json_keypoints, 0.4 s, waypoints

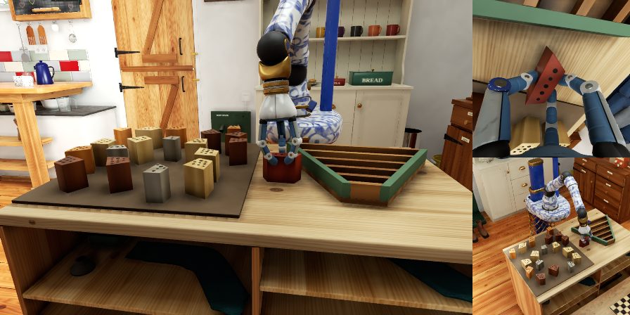R 625 -23 63, 14 10 -98, 99 -7 14, 29, tips 0 -32 147, 15 10 147, -15 9 148. Base. Camera 1318 -7 285, -94 -17 -30, -17 99 -2
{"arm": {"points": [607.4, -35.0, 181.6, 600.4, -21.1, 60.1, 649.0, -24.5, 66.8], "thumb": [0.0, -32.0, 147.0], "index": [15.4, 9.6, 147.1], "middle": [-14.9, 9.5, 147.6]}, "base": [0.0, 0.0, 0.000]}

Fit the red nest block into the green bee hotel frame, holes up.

{"arm": {"points": [620.9, -0.8, 248.0, 625.3, 14.4, 127.8, 659.0, 11.9, 133.6], "thumb": [0.0, -15.4, 140.8], "index": [14.7, -1.0, 144.3], "middle": [-14.7, -1.5, 145.5]}, "base": [0.0, 0.2, 0.000]}
